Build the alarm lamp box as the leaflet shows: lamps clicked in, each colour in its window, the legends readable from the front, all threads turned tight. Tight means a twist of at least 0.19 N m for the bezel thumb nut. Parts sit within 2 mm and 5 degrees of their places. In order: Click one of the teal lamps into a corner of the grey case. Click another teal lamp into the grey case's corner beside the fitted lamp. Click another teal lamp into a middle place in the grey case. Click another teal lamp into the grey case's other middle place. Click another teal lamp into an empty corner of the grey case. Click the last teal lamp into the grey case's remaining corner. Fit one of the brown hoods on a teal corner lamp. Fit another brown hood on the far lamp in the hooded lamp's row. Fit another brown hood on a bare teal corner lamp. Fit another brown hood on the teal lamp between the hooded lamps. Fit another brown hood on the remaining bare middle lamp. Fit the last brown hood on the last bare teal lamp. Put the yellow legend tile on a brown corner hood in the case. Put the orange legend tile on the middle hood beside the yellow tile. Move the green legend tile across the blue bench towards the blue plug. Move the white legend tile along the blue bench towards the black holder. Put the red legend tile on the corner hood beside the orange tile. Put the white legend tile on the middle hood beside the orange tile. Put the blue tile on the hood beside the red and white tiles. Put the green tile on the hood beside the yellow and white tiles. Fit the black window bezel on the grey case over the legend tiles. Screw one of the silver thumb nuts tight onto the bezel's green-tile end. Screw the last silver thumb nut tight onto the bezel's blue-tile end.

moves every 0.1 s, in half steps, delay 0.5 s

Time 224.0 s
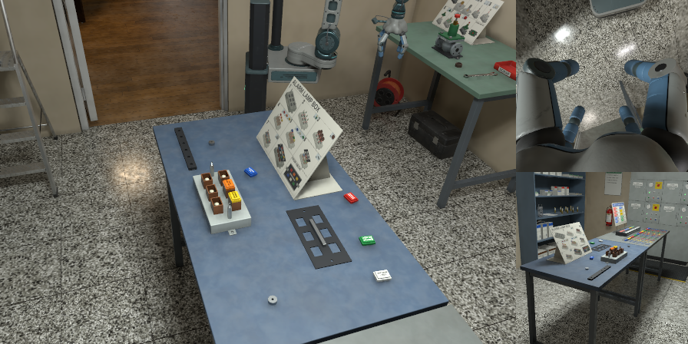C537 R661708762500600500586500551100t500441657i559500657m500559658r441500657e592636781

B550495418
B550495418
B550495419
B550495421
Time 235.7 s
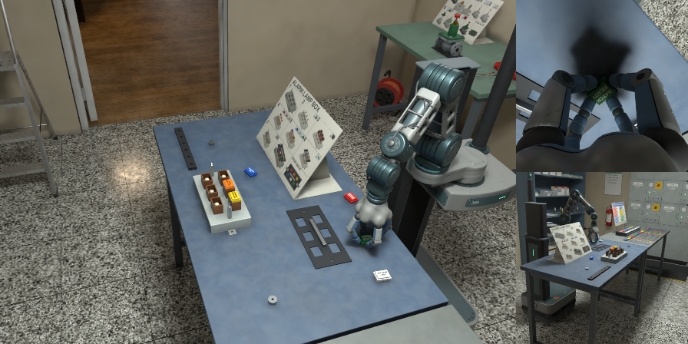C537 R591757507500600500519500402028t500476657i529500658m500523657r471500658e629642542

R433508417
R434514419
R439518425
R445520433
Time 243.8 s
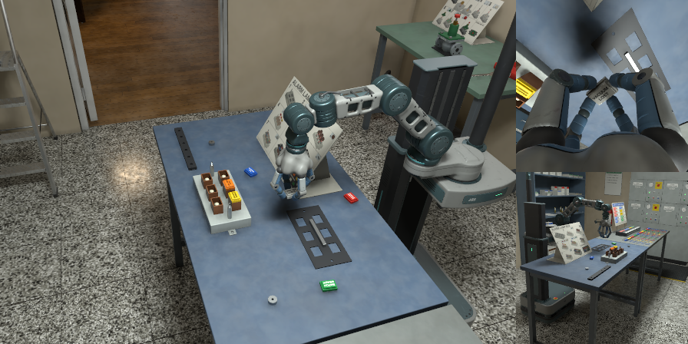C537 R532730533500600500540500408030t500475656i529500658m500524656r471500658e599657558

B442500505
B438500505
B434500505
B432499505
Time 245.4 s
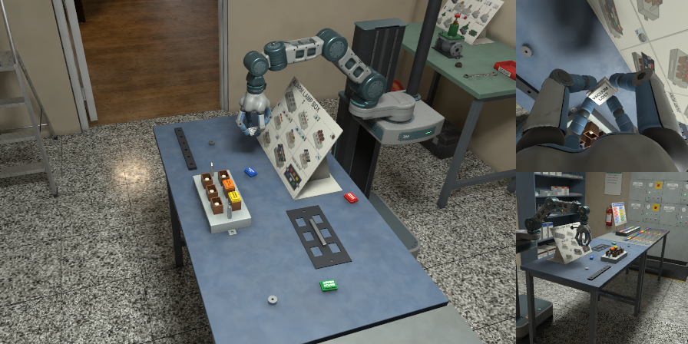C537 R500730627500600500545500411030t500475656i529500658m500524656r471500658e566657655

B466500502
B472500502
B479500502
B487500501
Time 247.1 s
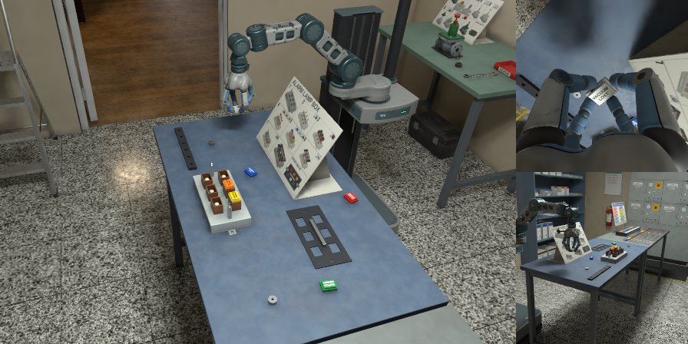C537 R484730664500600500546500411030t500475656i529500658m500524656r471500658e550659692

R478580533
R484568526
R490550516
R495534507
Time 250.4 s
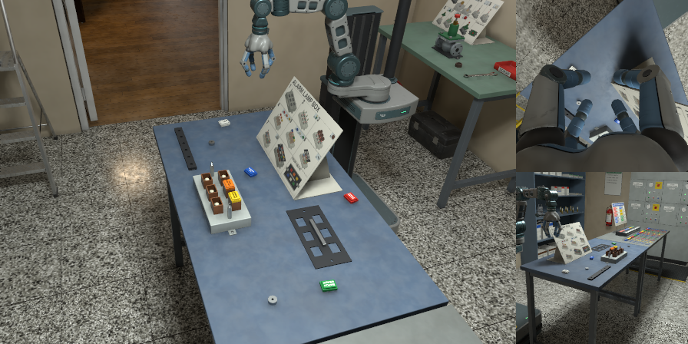C537 R509699688499600500547501412056t500463657i538500658m500537657r462500658e581638708

R585464437
R583470433
R581476429
R581480425
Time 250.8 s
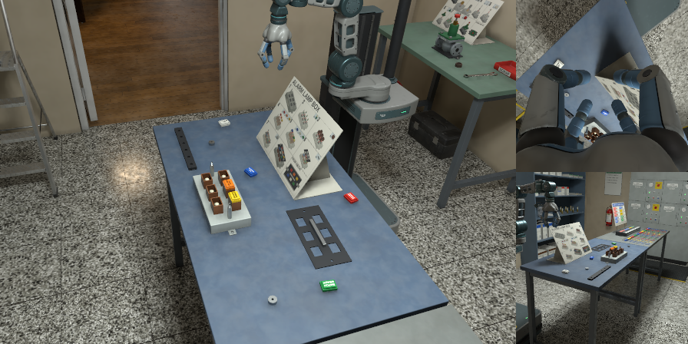C537 R526687679499600500547501412056t500463657i538500658m500537657r462500658e593636706

R580486421
R576492419
R573500418
R571506417
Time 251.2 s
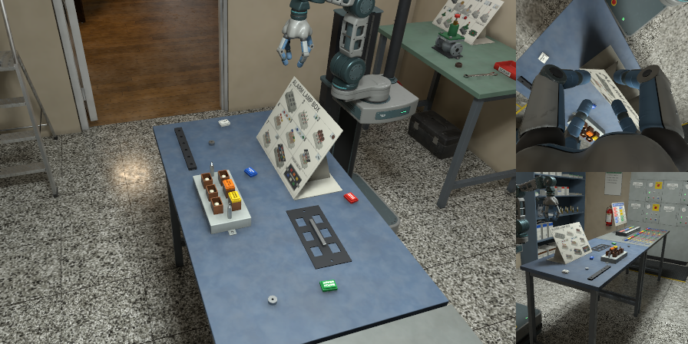C537 R544679666499600500547501412056t500463657i538500658m500537657r462500658e602636703

R568512416
R565516413
R562522412
R559528411498498501500
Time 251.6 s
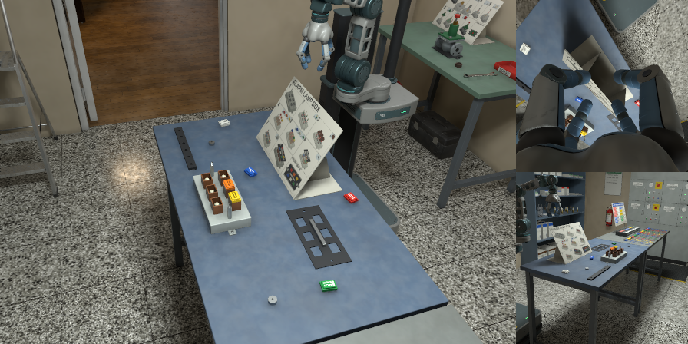C537 R560677650500600501547501412056t500463657i538500658m500537657r462500658e608636698

R555536411
R548542410
R541548411
R537554411
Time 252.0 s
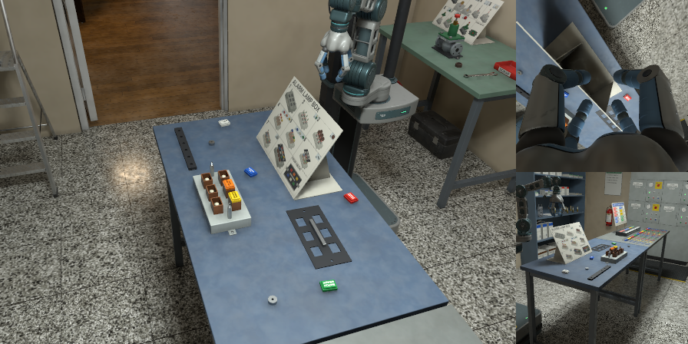C537 R575679632500600501547501412056t500463657i538500658m500537657r462500658e611636689

R531560414
R528566415
R520572417498498501500
R513576421
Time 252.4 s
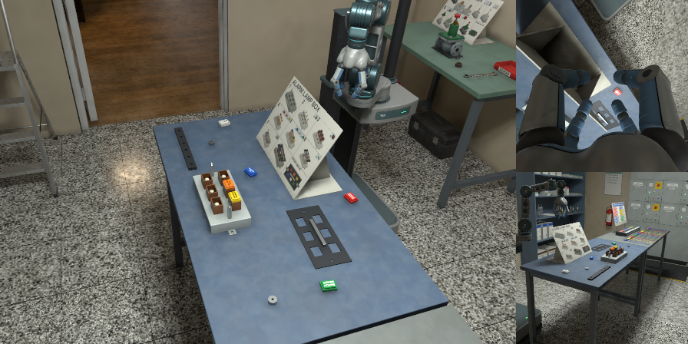C537 R586687613499600501548501412056t500463657i538500658m500537657r462500658e612637677

R504580425
R496582428
R490586434
R484590439
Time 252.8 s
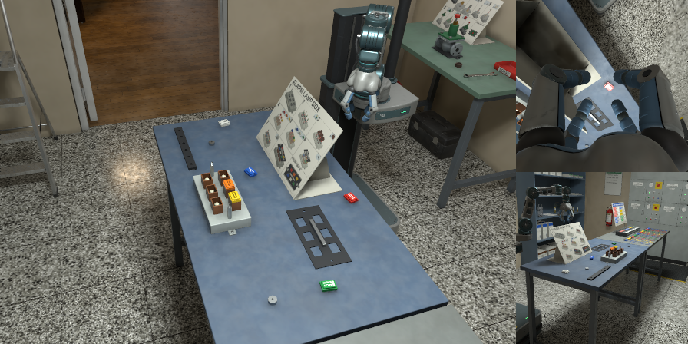C537 R593700595500600501548501412056t500463657i538500658m500537657r462500658e613640662

R477592442
R472592447
R470582457
R473570467
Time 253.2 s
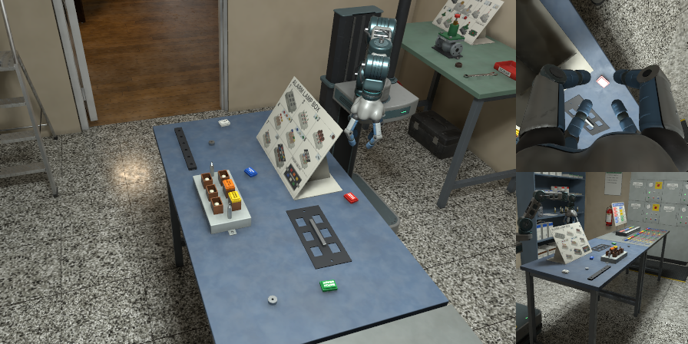C537 R594717579500600501548501412056t500463657i538500658m500537657r462500658e611648647

R478554477
R481538485
R488520493
R494506496
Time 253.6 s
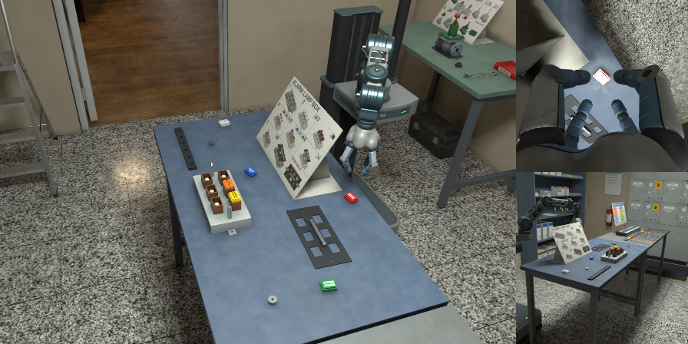C537 R590736567500600501548501412056t500463657i538500658m500537657r462500658e608660634

hold
hold
hold
R510506506t500488500i512500499m500512500r489500499
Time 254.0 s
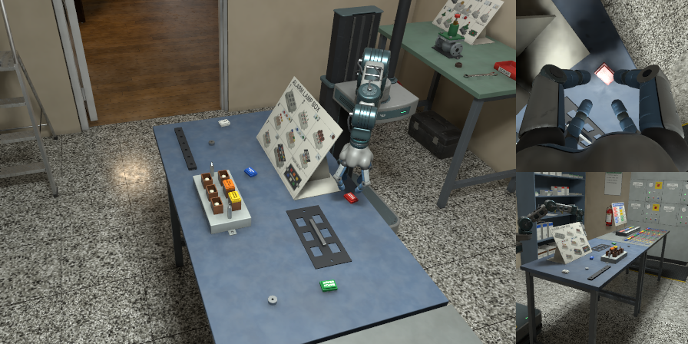C537 R586747563500600501548501412056t500463657i538500658m500537657r462500658e606666630

R520514508500498500500t500478500i522500499m500522500r478500499
R520520508
R513522505m500513500r487500500
R506520504i505500500
R505514502500498500500
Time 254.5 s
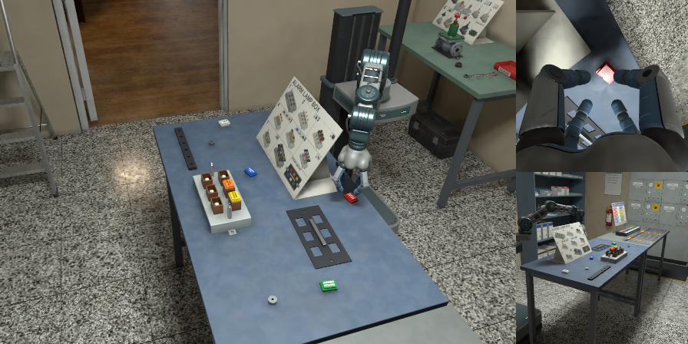C537 R586747563500600500548500412056t500462657i538500658m500538657r462500658e606665631

hold
hold
hold
R500516500t500512500i488500500m500488500r512500500
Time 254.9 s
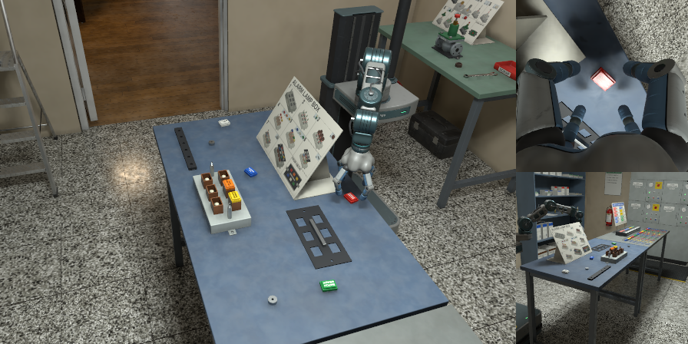C537 R590751564500600500549500413098t500441657i558500657m500558657r442500657e607665631

R500532500500502500500
R499540498t500512500i488500500m500488500r512500500
R499534498499502498500t500512500i488500500m500488500r512500500
R498522501t500512500i488500500m500488500r512500500
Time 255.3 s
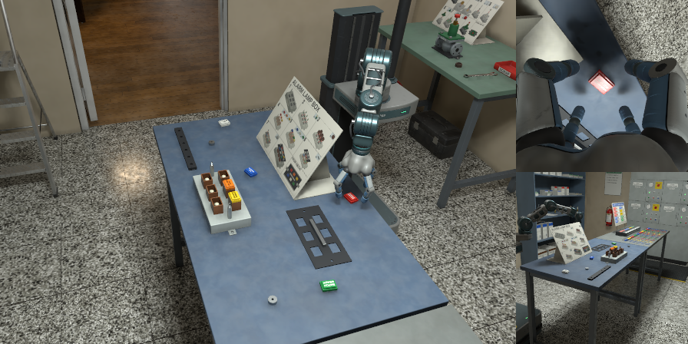C537 R590753564500600500550500413099t500441657i560500657m500559657r441500658e608665631

R498512501t500512500i488500500m500488500r512500500
Rt500512500i488500500m500488500r513500500
Rt500512500i488500500m500488500r513500500
Rt500512500i488500500m500488500r513500500
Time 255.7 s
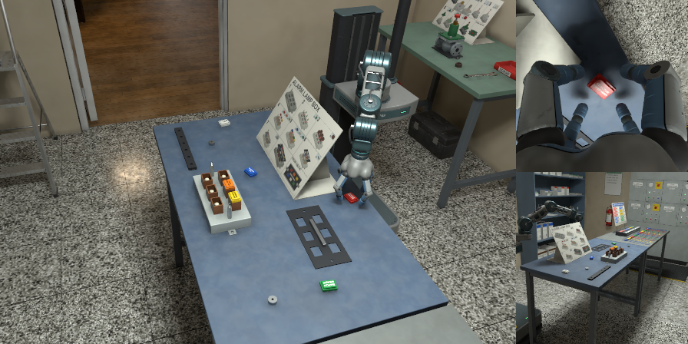C537 R590759564500600500549500413075t500453657i548500658m500548658r452500658e607668629

Rt500501500i491500500m500494500r508500500
Rt500502498i498500498m500494497r502500498
Rt500504497i498500497m500491495r502500497
R501498502
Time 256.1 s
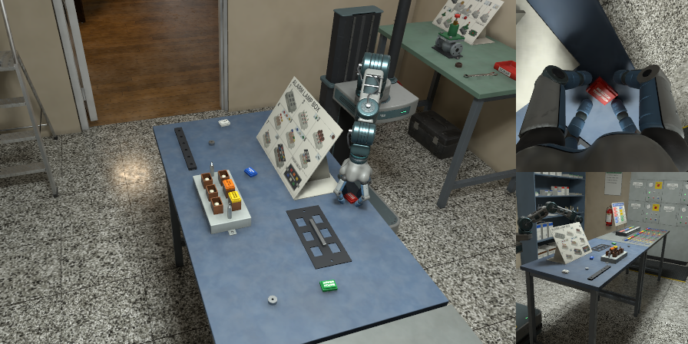C537 R590761564501600500549500413046t500469657i534500658m500533658r467500658e607668629

R501490502m500493497
R503476507
R507460519500496500500
R513434536500492500500t500505498
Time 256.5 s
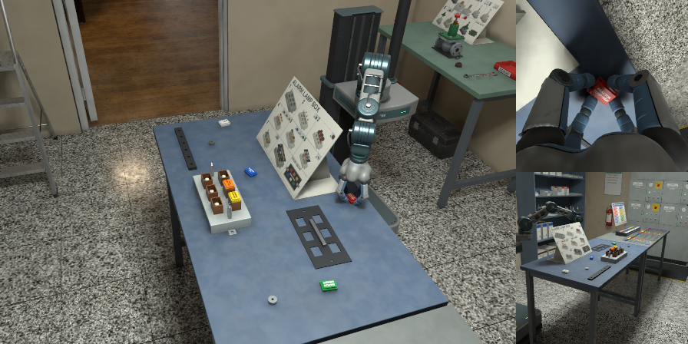C537 R590761564501600500549500413041t500471658i525500657m500530658r475500657e607668629

R519414553501492502500e508430558
R522408563501492502500e512430570
R519408566502492499500e513436574
R517410567502490499500
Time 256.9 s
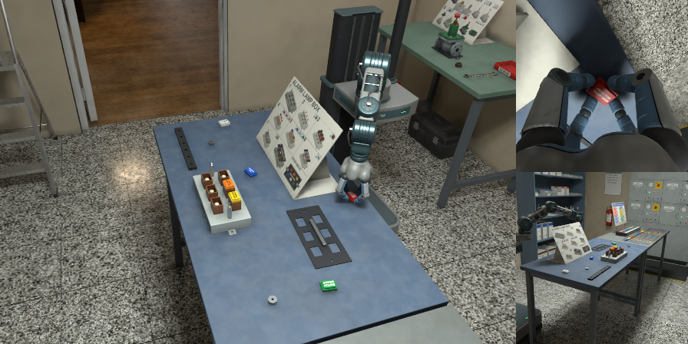C537 R590758565501600500549500413040t500471657i525500655m500530657r476500656e607664631

R513412569502490499500
R510414575502490499500
R506416577502492499500
R502418581504492498500
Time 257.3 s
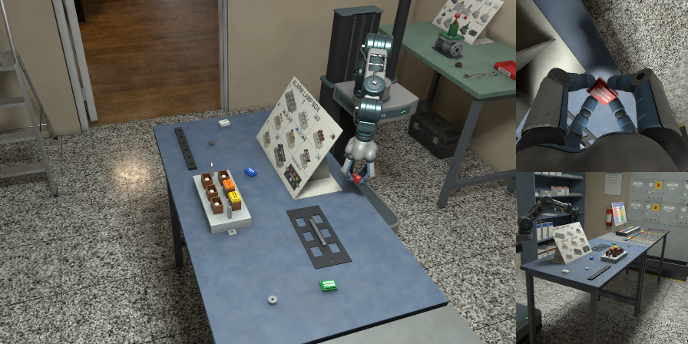C537 R594741576500600499554499416040t500472657i525500655m500530657r476500655e610650645

R496422584504490498500
R488428586502490499500
R483432588503490501500
R474440593503492501500
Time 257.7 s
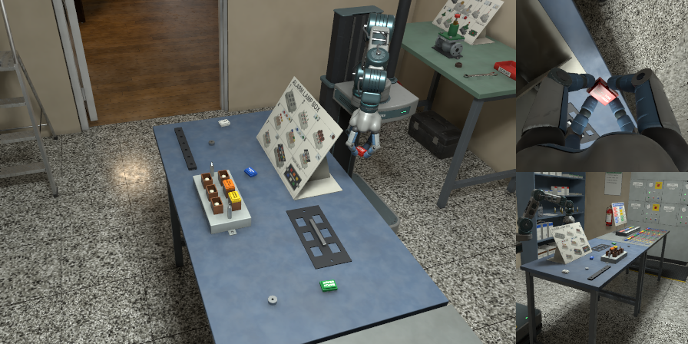C537 R596722591500600499560499420040t500472657i525500655m500530657r476500655e612640663

R466446594502492499500
R452454594502490499500
R442462591504490498500
R433472586504492500500
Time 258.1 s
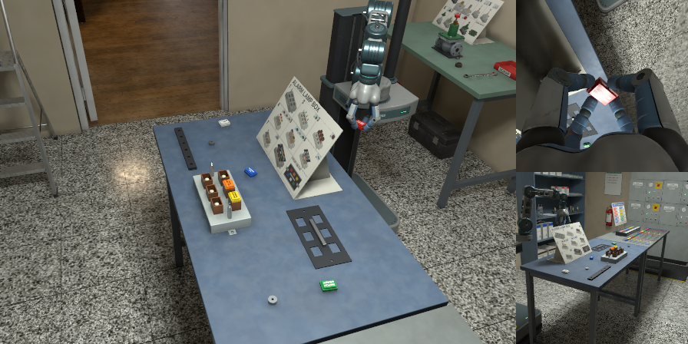C537 R595706609500600499565499424040t500472657i525500655m500530657r476500655e614636682

R424478581503492501500e474502548
R417484576502490499500e460500546
R410488570502490499500i500499500m500492497r501499500e462498532
R406492559500492500500
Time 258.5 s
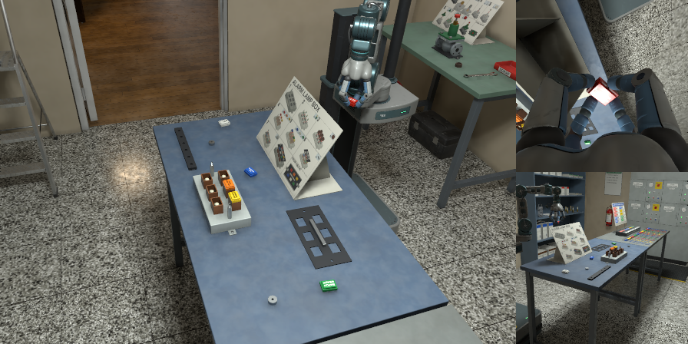C537 R587696628500600499570499429040t500472657i525500655m500530657r476500655e614636697

R405494551500492500500
R415496541500492500500
R436496529500492500500
R468496511
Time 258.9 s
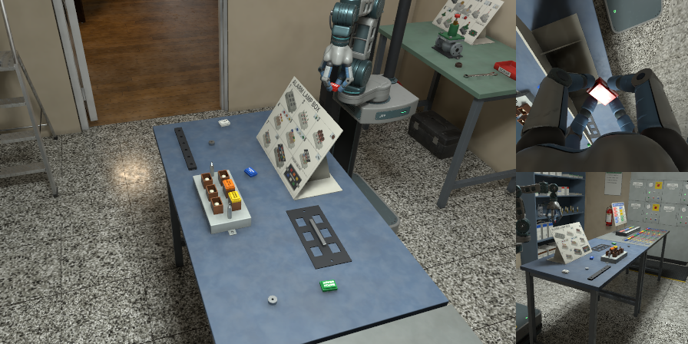C537 R570692645500600500575500434040t500472657i525500655m500530657r476500655e607636706

R490496503
hold
hold
R500498500
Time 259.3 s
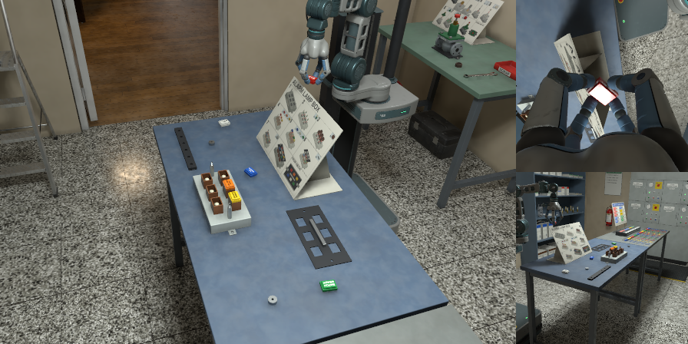C537 R552692655500600500579500438040t500472657i525500655m500530657r476500656e600636706

B495500500
B483500500
B469500500
B458500500
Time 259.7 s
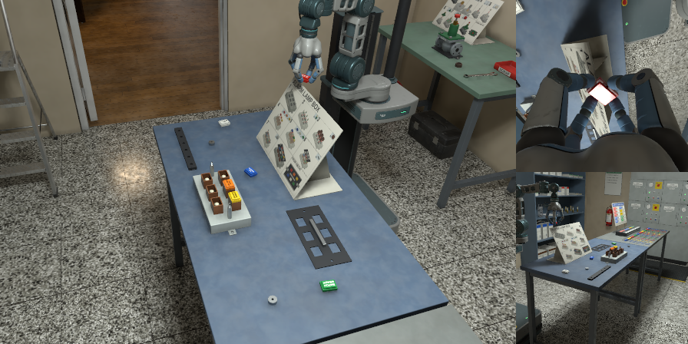C537 R549691656500600500579500439040t500472657i525500655m500530657r476500656e600636706

B453500500
B457500500
B469500500
B485500501
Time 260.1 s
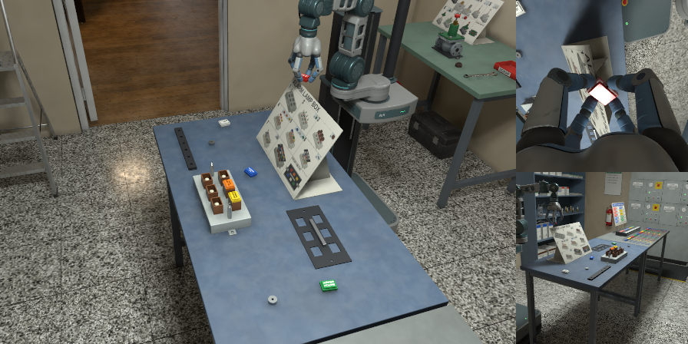C537 R547691660500600500579500439040t500472657i525500655m500530657r476500656e597636712

Ri500499500r501499500 B495500503
Ri500499500r501499500 B496500508
Ri500499500r501499500 B492500516
Ri498500499r501499499 B487500523
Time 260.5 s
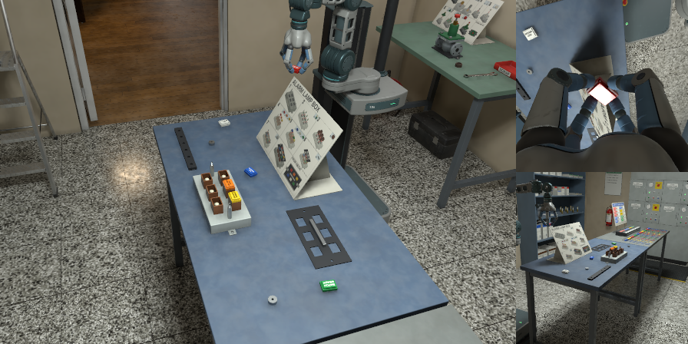C537 R540691679500600500579500439040t500472657i525500655m500530657r476500656e590636729

Rr501499499 B483499529
Rr500499499 B480499536
R502500499500498500500r500499500 B477499541
Rr501499500 B473499546
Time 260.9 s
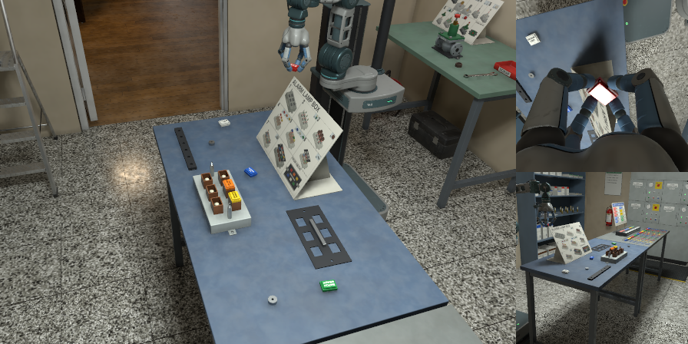C537 R540691679500600500580500441040t500472657i525500656m500530657r476500656e590636731

Rr501499500 B470498553
Ri499500500r502500499 B467498558
B464498561
B462498565
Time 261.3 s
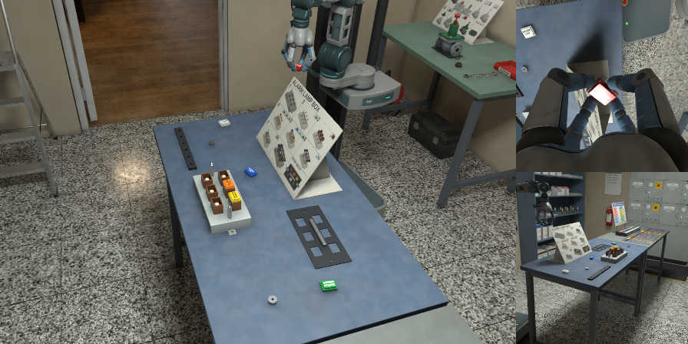C537 R545691679500600500586500449040t500472657i525500655m500530657r475500656e590636736

B460497571
B458497574
B456497576
B455497578
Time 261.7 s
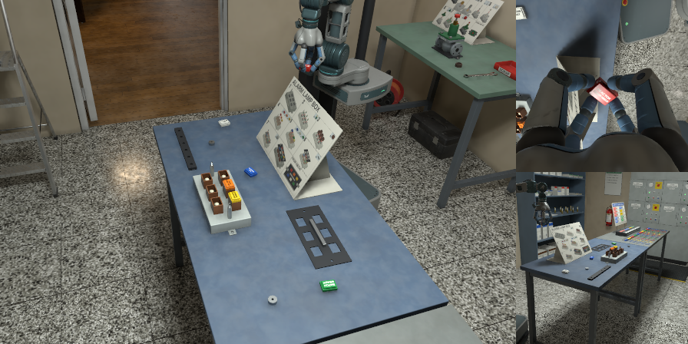C537 R554691680500600500594500465040t500472657i525500655m500530657r476500656e588636744

R500500500 B454496580
B453496581
B453496581
B453496580
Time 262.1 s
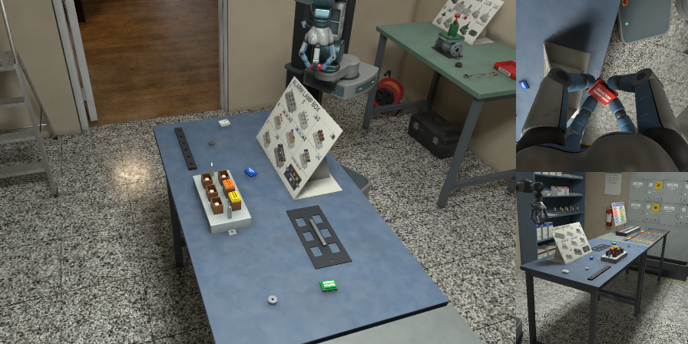C537 R565691683500600500599500486040t500472657i525500656m500530657r476500655e584636753

B453496580
B454496578
R500500500 B456496577
B457496574
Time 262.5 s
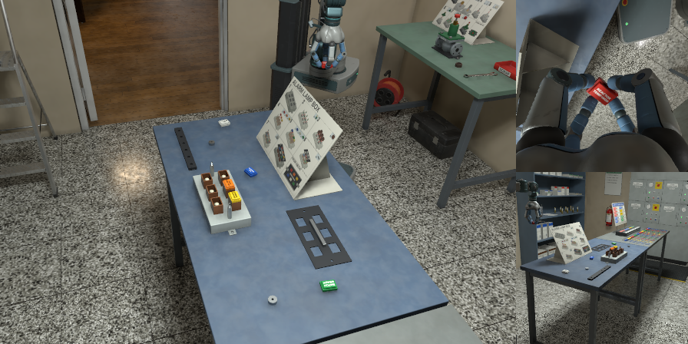C537 R576691690500600500599500512040t500472657i525500656m500530657r476500655e577636762

B458497571
B460497567
B463497565
B466497561
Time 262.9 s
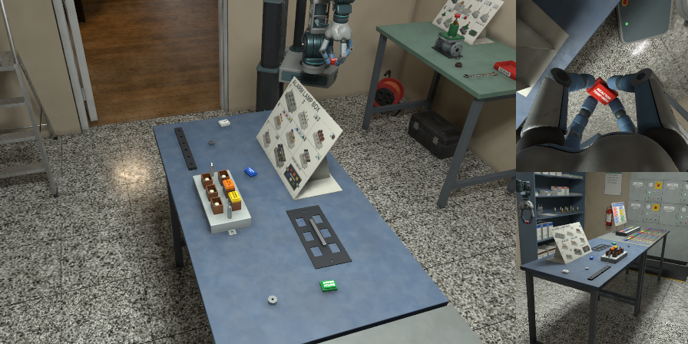C537 R585691699500600500593500536040t500472657i525500656m500530657r476500655e568636769

B468497554
R499500498 B471498548
B474498542
Ri498499499r500499500 B477498537
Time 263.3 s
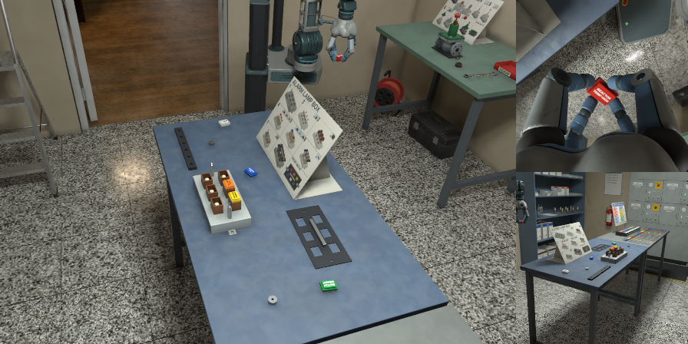C537 R591691709500600500583500556040t500472657i525500656m500530657r476500655e559636773

B481499531
B485499524
R500500500 B489499519
B493499513
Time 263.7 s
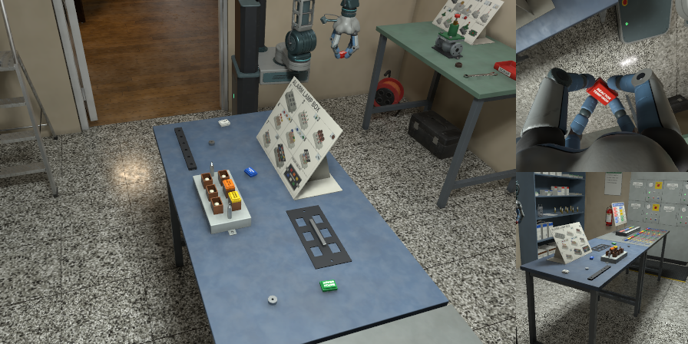C537 R594691717500600500572500569040t500472657i525500656m500530657r476500655e551636775

B496499507
B497499504
B493499503
B486499502
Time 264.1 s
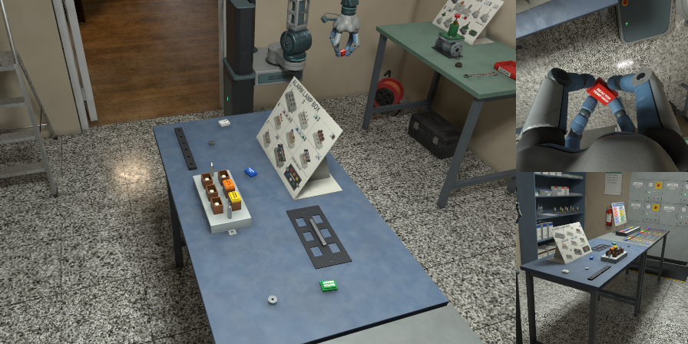C537 R594691721500600500565500576040t500472657i525500655m500530657r476500656e547636775

B478499498
R496500497 B470499494
B463500492
B457500491
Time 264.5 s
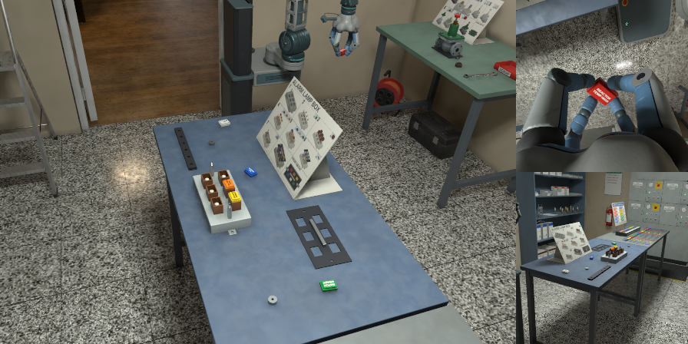C537 R594691722500600500564500577040t500472657i525500655m500530657r476500656e546636775

B452500491
B446501492
B441501491
B438501493
